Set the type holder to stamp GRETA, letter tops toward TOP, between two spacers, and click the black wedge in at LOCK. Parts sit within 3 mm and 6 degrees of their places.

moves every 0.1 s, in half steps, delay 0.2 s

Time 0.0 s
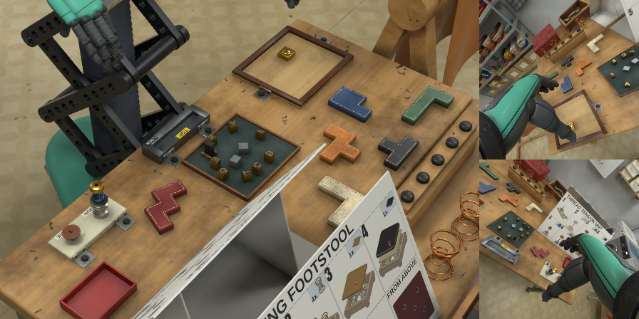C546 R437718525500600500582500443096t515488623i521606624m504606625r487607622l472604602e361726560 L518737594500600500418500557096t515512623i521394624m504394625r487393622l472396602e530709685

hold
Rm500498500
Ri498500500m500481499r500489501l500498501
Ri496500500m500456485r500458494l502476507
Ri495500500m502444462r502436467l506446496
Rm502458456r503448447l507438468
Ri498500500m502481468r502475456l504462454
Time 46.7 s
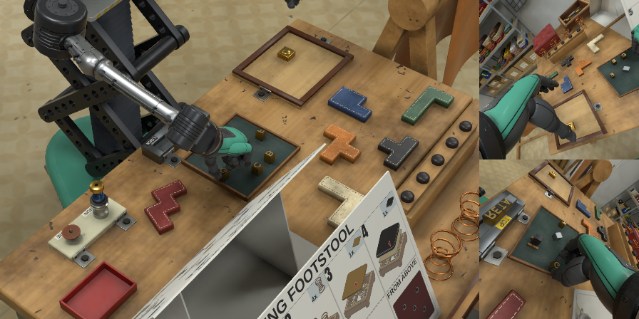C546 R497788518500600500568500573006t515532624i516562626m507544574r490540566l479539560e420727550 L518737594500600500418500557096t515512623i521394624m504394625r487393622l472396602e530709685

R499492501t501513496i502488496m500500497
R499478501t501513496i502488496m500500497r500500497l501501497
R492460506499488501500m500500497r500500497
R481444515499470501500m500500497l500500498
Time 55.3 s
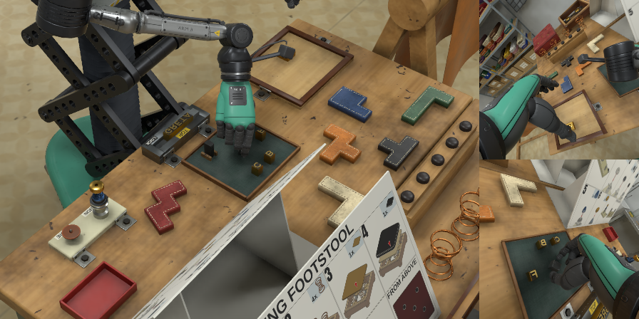C546 R507788536499600499504499400015t515526624i515568625m506544574r490540566l479539560e424716551 L518737594500600500418500557096t515512623i521394624m504394625r487393622l472396602e530709685

Rt500499500i500499500
Rt500499500i500499500
Rt501505499i501493499m500500499r500500499l500500499
Rt501511497i502487496m500500497r500500497l500500497
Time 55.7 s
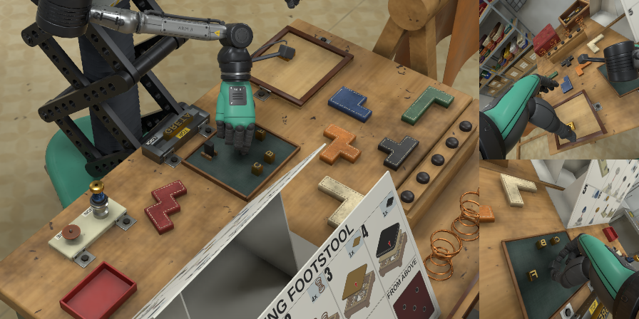C546 R507788536500600499504499400009t515529624i515563625m506544574r490540566l479539560e424716551 L518737594500600500418500557096t515512623i521394624m504394625r487393622l472396602e530709685

Rt500499500i499500500m499500500r500501500l500500501
Rt500503499i500497499l500500501
Rt501509498i501492498m500500498r500501499l500501499
Rt501514497i502487496r500500497l501500497
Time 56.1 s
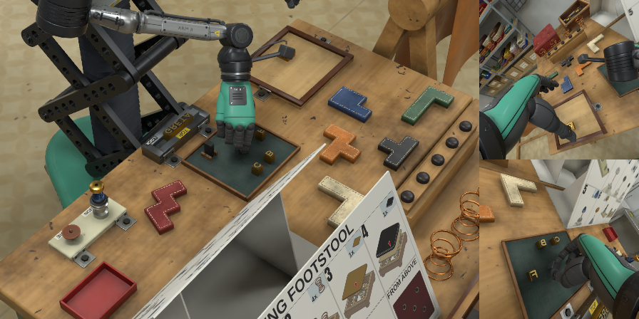C546 R507788536500600499504499400007t515530624i516560625m506544574r490540565l479539559e424716551 L518737594500600500418500557096t515512623i521394624m504394625r487393622l472396602e530709685

Rl501500497
R500492500i502487495m500500497r500500497l501501498
R500480500t501513496m500500497r500500497l500500498
R492462500500496500500m500500497l500500498
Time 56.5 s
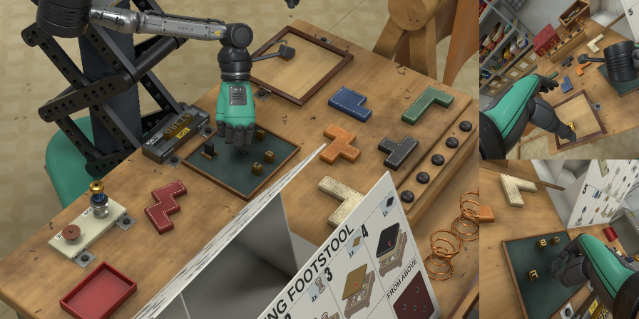C546 R507787536499600499504499400005t515532624i516559625m506544570r490541562l479540556e424716551 L518737594500600500418500557096t515512623i521394624m504394625r487393622l472396602e530709685

R477444501500486500500m500500497r500500497l500500498e456474492
R449444502500470500500e416478485
R417462502500452500500i502487496m500500497r500501497l500501498e369494482
R393484504500438500500e337516490
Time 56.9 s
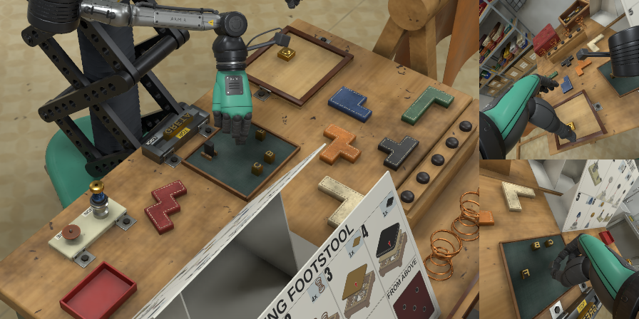C546 R500778536499600499519499402005t515532624i516559625m506544566r491541559l479540553e415712549 L518737594500600500418500557096t515512623i521394624m504394625r487393622l472396602e530709685

R386494506503432500500m500500497r499501498l500501498
R390496507501434499500
R394502505500436500500
R410508503500444500500m500501499r500502499l500501499
